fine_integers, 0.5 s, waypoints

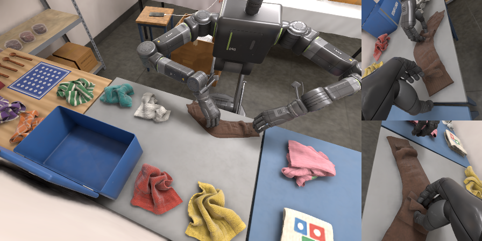R 477 -80 803, 0 0 -100, 60 80 0, 20, tips 16 32 123, 21 65 125, 4 68 125, -13 65 122, -27 67 109. L 478 160 851, 0 0 -100, -26 97 0, 55, tips 14 -12 125, 21 -82 125, 4 -82 126, -13 -82 122, -28 -85 109. Base. Camera 964 -108 1514, -53 -14 -84, -25 97 0
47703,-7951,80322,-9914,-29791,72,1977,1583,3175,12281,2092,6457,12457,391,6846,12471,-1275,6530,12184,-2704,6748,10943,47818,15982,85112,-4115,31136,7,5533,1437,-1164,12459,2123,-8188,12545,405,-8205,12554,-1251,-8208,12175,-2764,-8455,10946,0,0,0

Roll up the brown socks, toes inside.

48109,-7502,80249,-9921,-29791,80,0,1732,5495,11496,2014,4913,12073,391,5827,12234,-1274,5911,12181,-2799,6068,10943,47820,15990,85116,-4115,31134,18,5536,1452,-1138,12458,2117,-8223,12542,407,-8190,12553,-1248,-8279,12173,-2755,-8462,10945,3,-15,2
